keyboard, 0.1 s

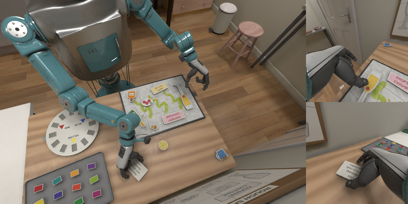R -68 666 18, 39 86 -34, -66 1 -75, 48, tips 15 4 124, 15 90 125, 6 44 74. L 226 568 382, -9 86 -50, -99 -1 17, 48, tips 15 -3 124, 15 -90 125, 6 -43 74. Base. Camera 676, 2 89 46, 100 -2 0

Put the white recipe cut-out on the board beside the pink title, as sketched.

R> index 0 0 -1
